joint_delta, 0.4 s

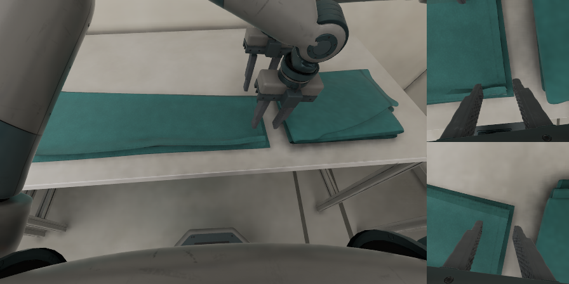R joints 109 34 -113 99 -69 74 58, 598 -165 72, -9 9 -99, 0 -100 -9, 51. L joints 114 -12 -108 98 109 -72 102, 448 -167 72, 7 9 -99, 0 -100 -9, 51. Torso joints 582. Base. Head -3 57. Camera 125 -6 493, 54 -3 -84, -5 -100 0

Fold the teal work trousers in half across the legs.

R474499488498471480501500 L469490474488465523504500 B500500500 E499500
